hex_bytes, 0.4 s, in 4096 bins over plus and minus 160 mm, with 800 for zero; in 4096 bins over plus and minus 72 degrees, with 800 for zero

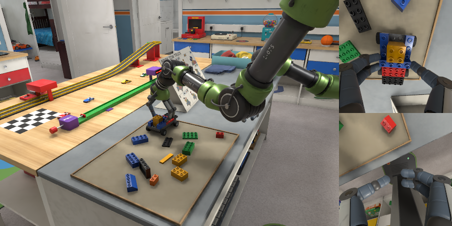R 277 415 828, 0 100 0, 77 0 64, 21, tips 0 -19 130, 12 18 131, -12 18 131. L -50 468 987, -1 100 -1, -82 0 57, 58, tips 0 38 138, 12 -38 140, -12 -38 140. Base. Camera 533, -1 41 91, 100 3 0

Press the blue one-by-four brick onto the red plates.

800800800800800800D588008008008008008008008008008017FF826800800800A82800800800800800800800800800800800800
